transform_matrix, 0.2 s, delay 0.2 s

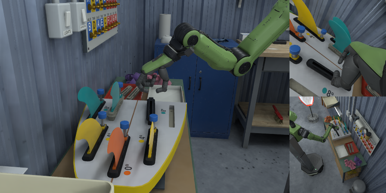R 613 -335 178, 2 0 -100, 84 -54 2, 12, tips 17 27 107, 18 66 108, 7 43 74, -10 40 66. Base. Camera 1085 333 485, -51 -78 -36, -84 55 1
matrix: 0.541 0.841 0.019 0.613 0.841 -0.541 -0.001 -0.335 0.009 0.016 -1.000 0.178; gripper: 0.012; thumb: 0.017 0.027 0.107; index: 0.018 0.066 0.108; middle: 0.007 0.043 0.074; ring: -0.010 0.040 0.066
base: 0.000 0.000 0.000

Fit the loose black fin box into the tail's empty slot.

matrix: 0.566 0.823 0.037 0.609 0.823 -0.567 0.015 -0.342 0.034 0.022 -0.999 0.137; thumb: 0.017 0.028 0.107; ring: -0.010 0.040 0.065
